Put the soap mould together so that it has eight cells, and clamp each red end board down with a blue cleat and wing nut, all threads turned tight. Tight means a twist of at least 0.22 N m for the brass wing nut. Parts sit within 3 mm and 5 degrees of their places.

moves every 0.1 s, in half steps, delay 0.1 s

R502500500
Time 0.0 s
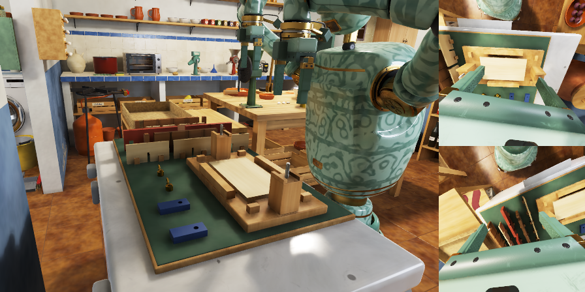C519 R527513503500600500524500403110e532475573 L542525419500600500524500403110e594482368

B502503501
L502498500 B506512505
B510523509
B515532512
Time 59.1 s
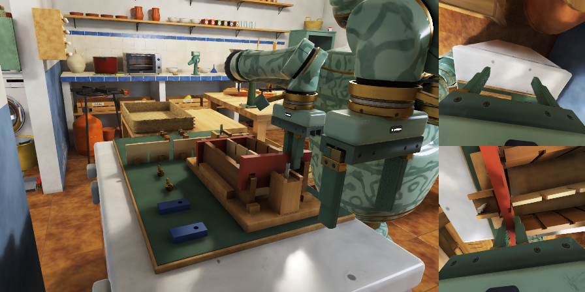C519 R542558397500600500454500589013e517511465 L545547329500600500409500459088e614512317

R499496504504500499500
R499498504502500499500
R499498502502502499500
R501498502502502499500
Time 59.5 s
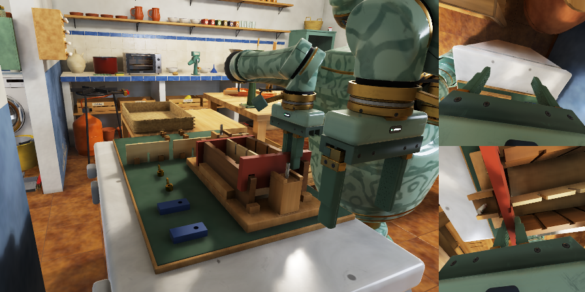C519 R541558397501600500454500589013e517511465 L545547329500600500409500459088e614512317

R501496502501502498500
hold
R499498502501500498500
R499500502501500498500
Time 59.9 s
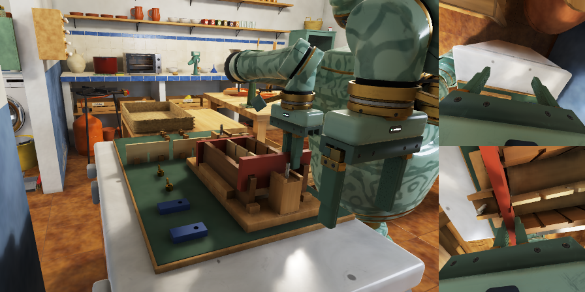C519 R542558397503600501455501589013e517511465 L545547329500600500409500459088e614512317

hold
hold
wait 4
R502496501
R500496500502500501500
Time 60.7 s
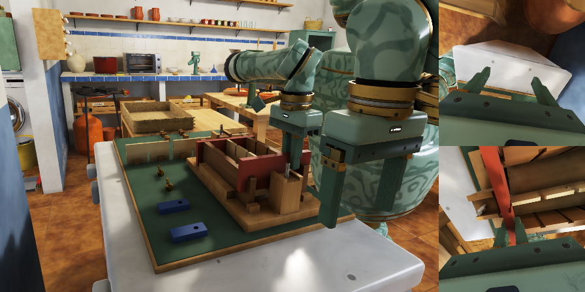C519 R541558397503600501455501589013e517511465 L545547329500600500409500459088e614512317

hold
R501498502504500501500
R501496502
R500496500504500501500
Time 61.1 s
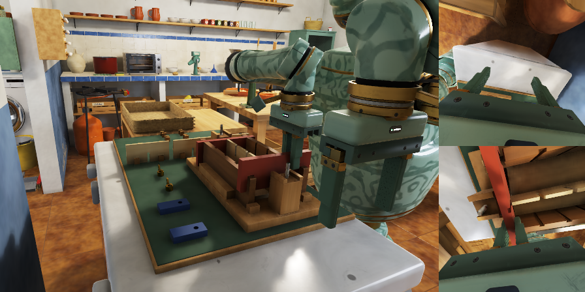C519 R542558397503600503455499589013e518510464 L545547329500600500409500459088e614512317

hold
R500496500502502501500
R500494500
R499494502502500499500
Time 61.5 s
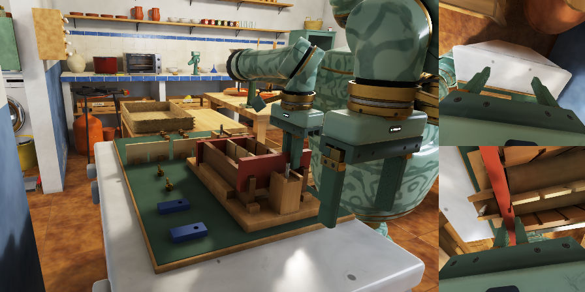C519 R541558397503600504456497590013e519510463 L545547329500600500409500459088e614512317

R499494502
R499494502
R501490502
R501490502
